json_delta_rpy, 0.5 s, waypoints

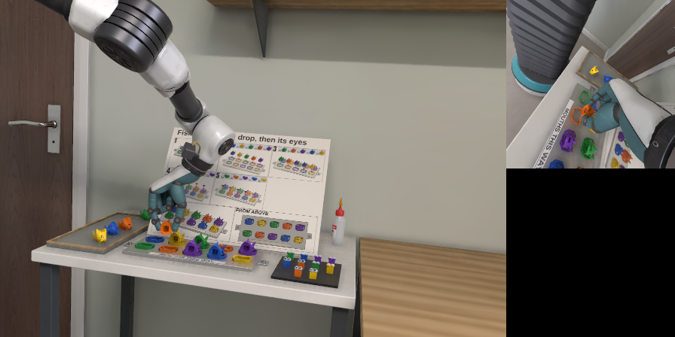R 225 -499 65, -5 -5 -100, 19 98 -6, 11, tips 15 29 124, 16 65 126, 7 45 63, -10 43 56, -22 41 51. Base. Camera -756 -734 336, 99 5 -13, 6 -100 6

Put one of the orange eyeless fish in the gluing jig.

{"arm": {"position": {"x": -8.6, "y": -5.1, "z": -19.2}, "rotation": {"roll": 3.3, "pitch": -3.7, "yaw": 2.0}, "grip": 0.00, "thumb": {"thumb_x": 2.0, "thumb_y": 12.0, "thumb_z": -3.0}, "index": {"index_x": 1.5, "index_y": -11.9, "index_z": -3.1}, "middle": {"middle_x": 0.0, "middle_y": 0.1, "middle_z": 0.0}, "ring": {"ring_x": -0.4, "ring_y": -0.5, "ring_z": 0.1}, "little": {"little_x": 0.8, "little_y": -0.8, "little_z": 0.8}}, "base": {"forward": -0.1, "left": -0.2, "turn_left": 0.0}}
